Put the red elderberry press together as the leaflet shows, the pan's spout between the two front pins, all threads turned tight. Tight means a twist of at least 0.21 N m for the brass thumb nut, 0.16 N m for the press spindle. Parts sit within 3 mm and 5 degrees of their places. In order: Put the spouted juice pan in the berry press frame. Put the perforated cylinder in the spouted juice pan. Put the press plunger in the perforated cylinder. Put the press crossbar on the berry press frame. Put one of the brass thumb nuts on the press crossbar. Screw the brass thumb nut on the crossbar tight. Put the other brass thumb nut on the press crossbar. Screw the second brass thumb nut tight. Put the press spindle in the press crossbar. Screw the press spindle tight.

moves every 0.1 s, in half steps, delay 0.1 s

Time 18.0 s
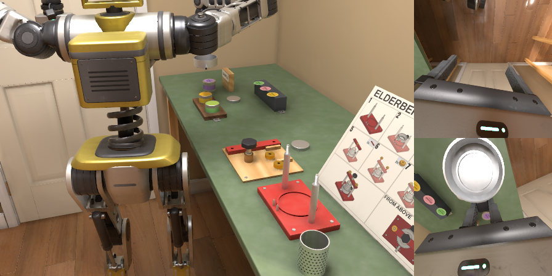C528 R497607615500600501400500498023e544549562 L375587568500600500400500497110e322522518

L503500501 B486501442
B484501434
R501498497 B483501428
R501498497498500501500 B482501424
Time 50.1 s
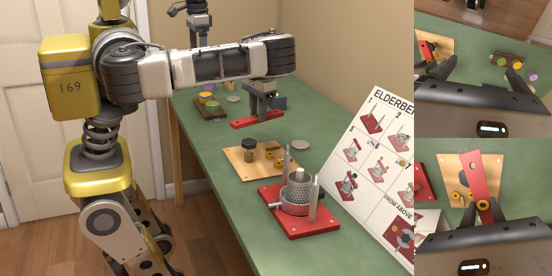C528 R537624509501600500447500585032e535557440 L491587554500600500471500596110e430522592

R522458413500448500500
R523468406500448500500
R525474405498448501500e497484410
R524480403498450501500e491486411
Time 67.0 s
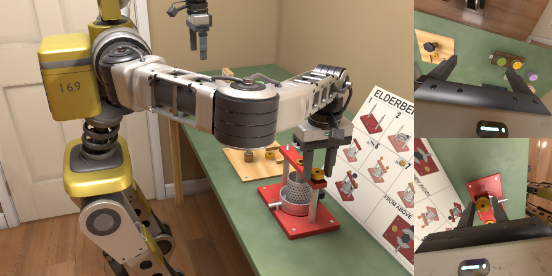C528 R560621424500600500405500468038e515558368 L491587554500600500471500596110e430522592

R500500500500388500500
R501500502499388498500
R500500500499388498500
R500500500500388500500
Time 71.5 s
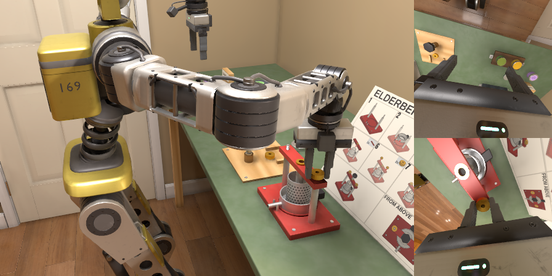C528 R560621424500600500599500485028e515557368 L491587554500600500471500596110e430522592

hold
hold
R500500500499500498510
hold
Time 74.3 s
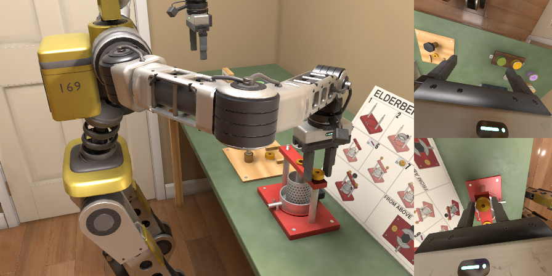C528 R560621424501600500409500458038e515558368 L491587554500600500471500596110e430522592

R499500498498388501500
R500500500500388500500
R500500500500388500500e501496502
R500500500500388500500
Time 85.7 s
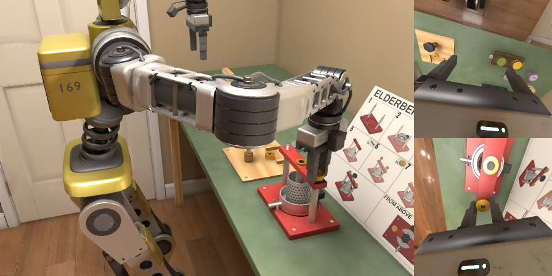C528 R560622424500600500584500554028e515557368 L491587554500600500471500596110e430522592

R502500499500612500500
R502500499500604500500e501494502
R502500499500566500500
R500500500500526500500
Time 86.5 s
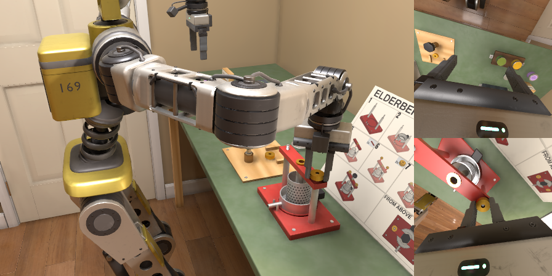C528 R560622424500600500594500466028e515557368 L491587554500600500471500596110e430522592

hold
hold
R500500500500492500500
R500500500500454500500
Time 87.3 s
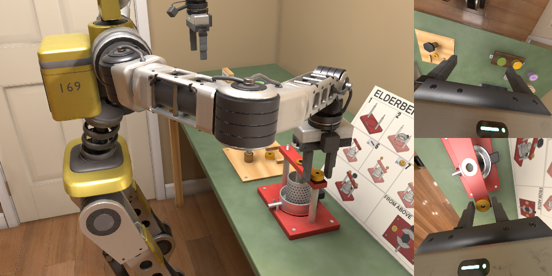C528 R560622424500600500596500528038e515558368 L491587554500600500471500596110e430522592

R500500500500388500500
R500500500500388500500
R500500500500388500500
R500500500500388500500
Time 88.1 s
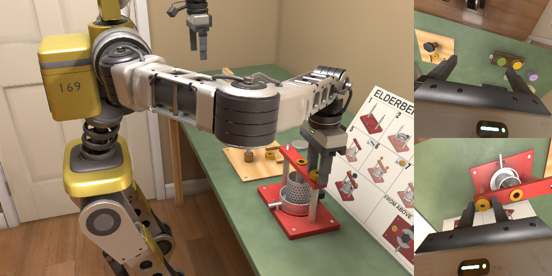C528 R560622424500600500465500594038e515557368 L491587554500600500471500596110e430522592

R500500500500388500500
R500500500500388500500e501494502
R500500500499388498500
R500500500499388498500
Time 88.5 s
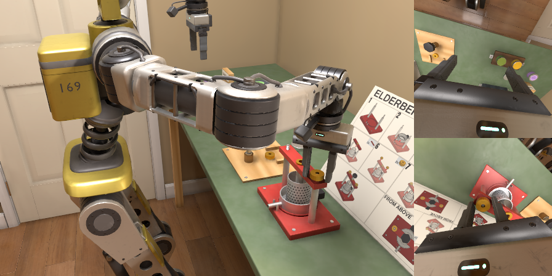C528 R560622424500600500408500539038e515558368 L491587554500600500471500596110e430522592

R500502500500388500500
R500500500500390500500
R500500500500390500500e501496502
R500500500498388501500
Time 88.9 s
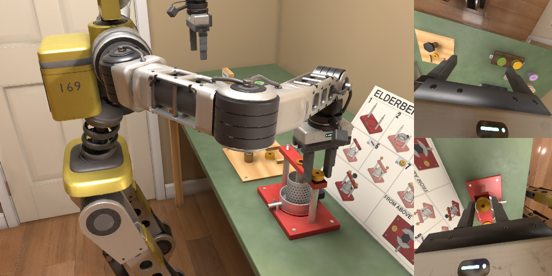C528 R560622424500600500408500460038e515558368 L491587554500600500471500596110e430522592

R501500502500388500500
R500500500500388500500
R500500500500388500500
R500500500500388500500e501496502
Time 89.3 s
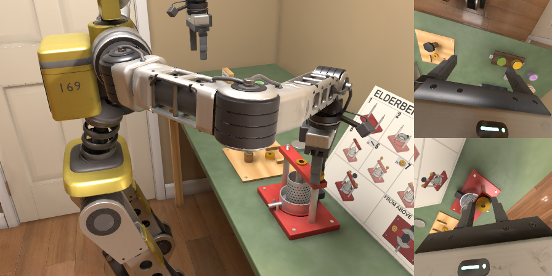C528 R560622424500600500467500406038e515558368 L491587554500600500471500596110e430522592

R500500500500396500500
R500498500500434500500
hold
hold
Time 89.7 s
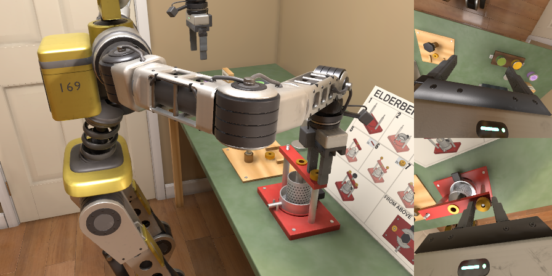C528 R560622424500600500526500404038e515558368 L491587554500600500471500596110e430522592

R500502500500500500462
hold
R500500500
hold
R500500500500508500500
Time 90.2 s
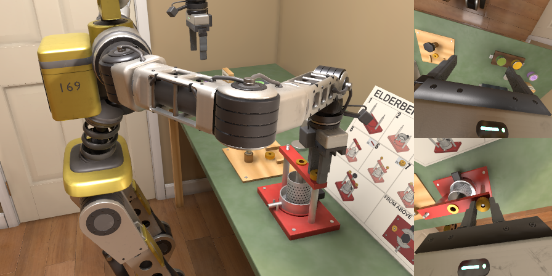C528 R560622424500600500527500404028e515558368 L491587554500600500471500596110e430522592

R500500500500544500500
R500500500500584500500
R500500500500604500500e501496502
R500500500500608500500
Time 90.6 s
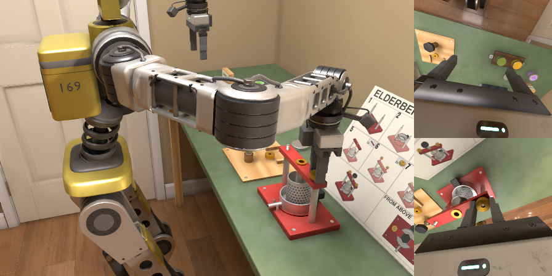C528 R560622424500600500496500400028e515558368 L491587554500600500471500596110e430522592

R500500500500608500500
R500500500500608500500
R500500500500610500500e501494502
R500500500500610500500
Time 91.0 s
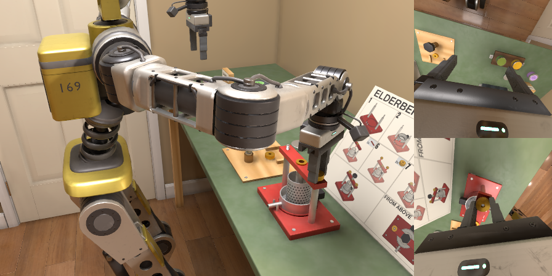C528 R560622424500600500426500433028e515558368 L491587554500600500471500596110e430522592

R500500500499608498500
R500500500499608498500
R500500500500608500500
R501500502502608499500
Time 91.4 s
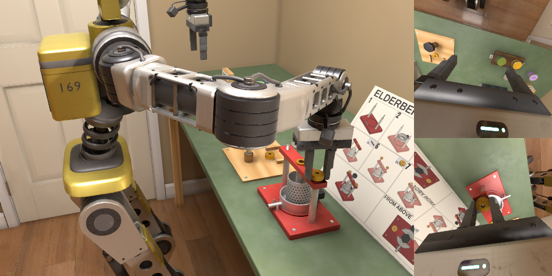C528 R560622424500600499400500506028e515558368 L491587554500600500471500596110e430522592

R501500502502608499500e501498502
R501500502500608500500
R500500500500610500500
R500500500500610500500e501496502
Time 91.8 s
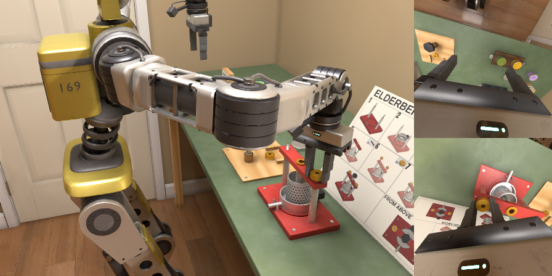C528 R560622424500600500434500575028e515558368 L491587554500600500471500596110e430522592

R502500499500608500500
R502500499500608500500
R502500499499608498500
R502500499499606498500
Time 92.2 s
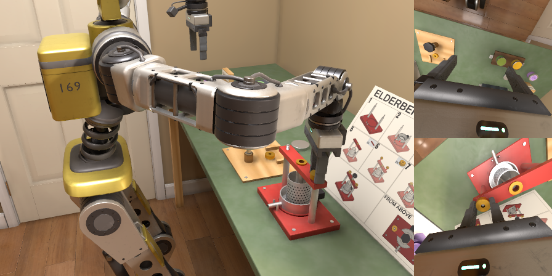C528 R560622424500600500508500600028e515558368 L491587554500600500471500596110e430522592

R502500499499598498500e501494502
R502500499500588500500
R500500500500582500500
R500500500500578500500
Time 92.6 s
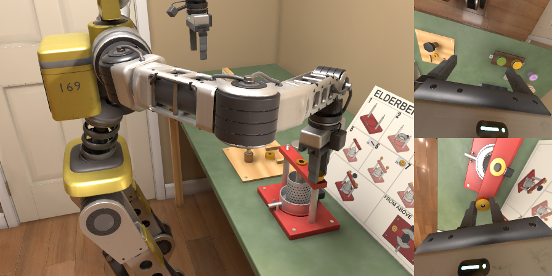C528 R560622424500600500571500570028e515557368 L491587554500600500471500596110e430522592

R501500502502574499500
R501500502502570499500
R501500502500562500500
R500500500500552500500
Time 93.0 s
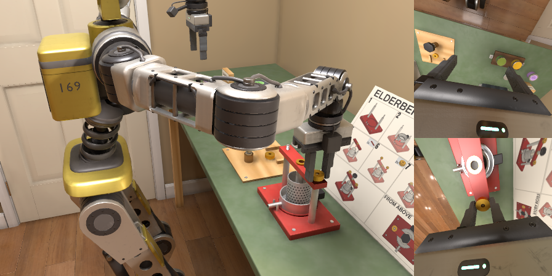C528 R560622424500600500597500524029e515558368 L491587554500600500471500596110e430522592

R502500499500542500500
R500500500500534500500e501494502
R501500502500520500500
hold
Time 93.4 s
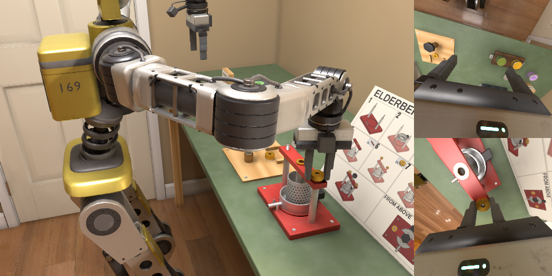C528 R560622424500600500600500493029e515558368 L491587554500600500471500596110e430522592

hold
R500500500500500500517
hold
hold
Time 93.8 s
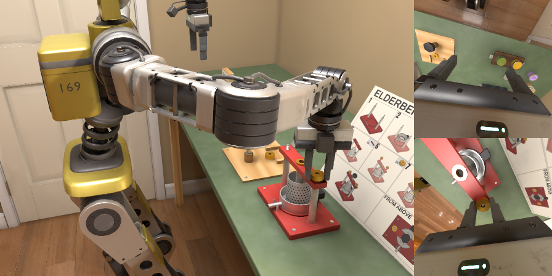C528 R560622424500600500600500490043e515557368 L491587554500600500471500596110e430522592

hold
R500498500
R500478504500498500500
R499456513499494498500
R495446535500486500500
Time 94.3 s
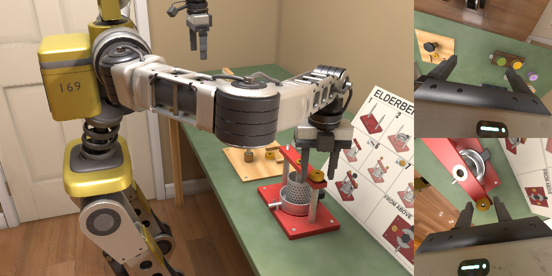C528 R560620424500600500600500491046e515557368 L491587554500600500471500596110e430522592

R491450556500478500500
R488468579500470500500
R484486596500464500500e547486560
R483502605500462500500e549486570
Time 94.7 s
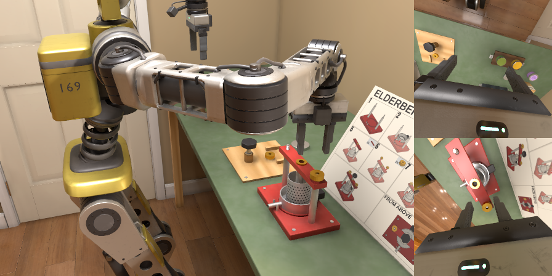C528 R557610438500600500600500510046e523553377 L491587554500600500471500596110e430522592

R484512607500464500500
R484518607500464500500
R482522607500462500503
R483528605500462500500
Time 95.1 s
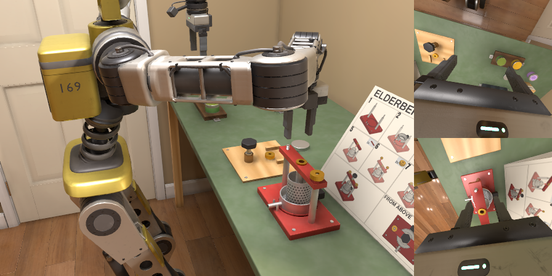C528 R554612458500600499594500533046e530552390 L491587554500600500471500596110e430522592

R484532602502464499500e528508592
R485540599503464501500
R484548596500462500500
R485560589500462500500
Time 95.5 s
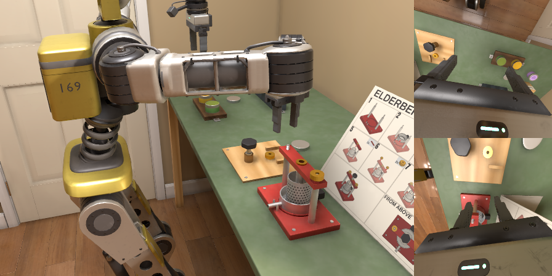C528 R550620482500600500580500560049e537557415 L491587554500600500471500596110e430522592

R488568579502464499500
R491578562502464499500
R493582546502466499500
R495574530500472500500e493536540
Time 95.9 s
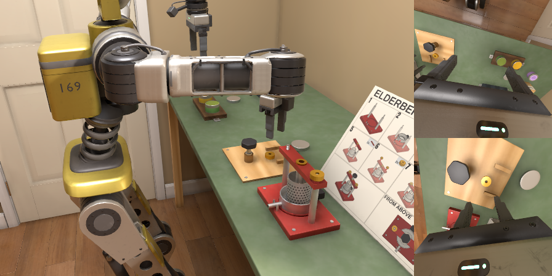C528 R548633497500600500563500578049e537564427 L491587554500600500471500596110e430522592

R497558519500480500500
R499534509502488499500
R501514502
hold
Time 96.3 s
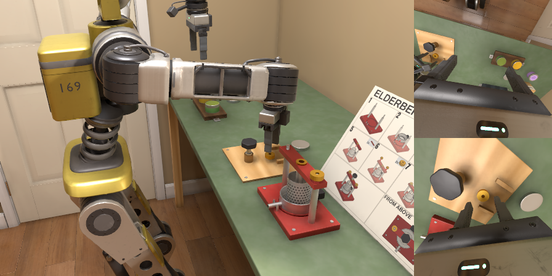C528 R547646502500600500549500587049e536570433 L491587554500600500471500596110e430522592

R500502500500500500500
hold
hold
hold
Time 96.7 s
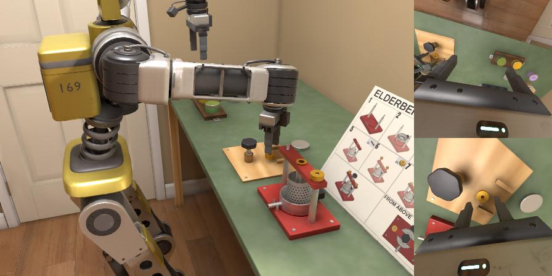C528 R547647502500600500549500587049e536571433 L491587554500600500471500596110e430522592

R496508502
R494516502
R494526502
R497528503
R497528503
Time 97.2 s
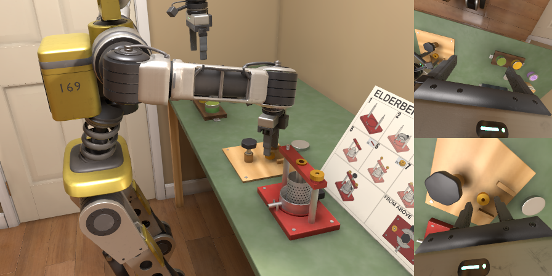C528 R546650502500600500549500587049e535572434 L491587554500600500471500596110e430522592

R498522501
R500512500
hold
R500502500
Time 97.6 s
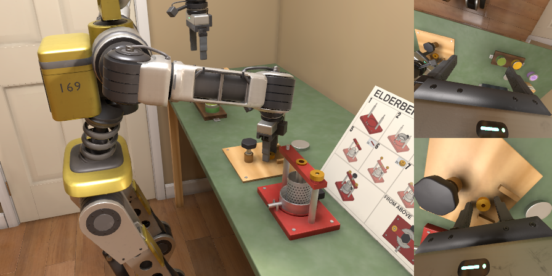C528 R546654502500600500549500587049e534575435 L491587554500600500471500596110e430522592

R500502500500500500460
R500500500500500500460
R500498500500500500460
R500498500500500500490
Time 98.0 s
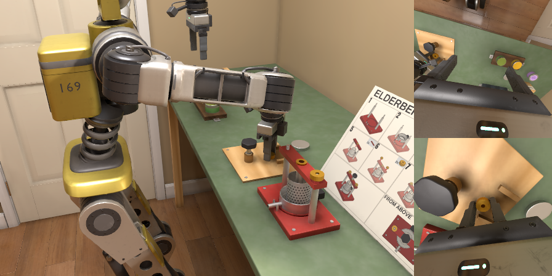C528 R546655502500600500549500587028e534575435 L491587554500600500471500596110e430522592

R500500500500500500490
R500500500500500500490
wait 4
R501480497500492500500
R500460496500482500500
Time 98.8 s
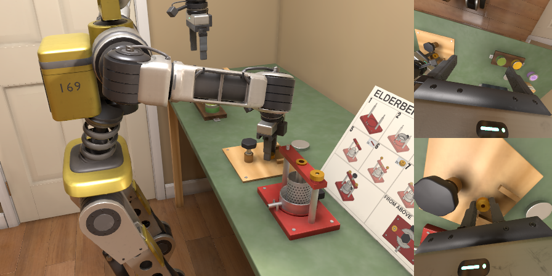C528 R545654502500600500549500587028e534575435 L491587554500600500471500596110e430522592

R502446490500468500500
R502444484498454501500e509458479
R501444476498442501500
R503446471500436500500
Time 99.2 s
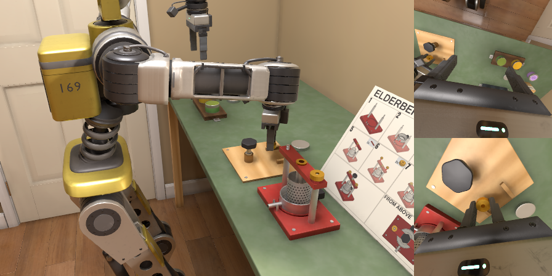C528 R546643500500600500523500597028e536569432 L491587554500600500471500596110e430522592

R504450464500432500500
R503454460498432501500
R504458457498432501500
R505458455500432500500e501474452
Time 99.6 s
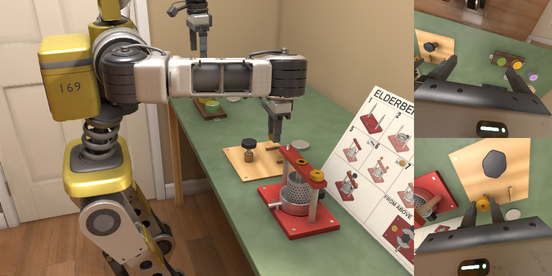C528 R546633492500600500474500597028e537563423 L491587554500600500471500596110e430523592

R504458453500432500500e497470451
R504462453498432501500e495476452
R504464453498430501500e493480453
R504462453500430500500
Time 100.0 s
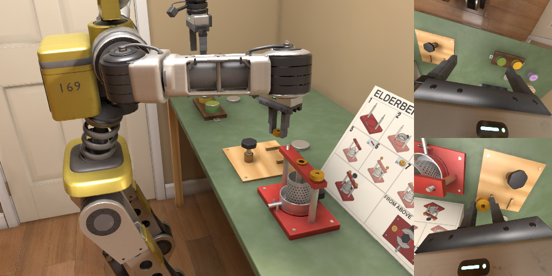C528 R548624482501600500430501572028e537557413 L491587554500600500471500596110e430522592

R504464448500432500500
R504466448498432501500
R506468448498432501500
R504476448498432501500
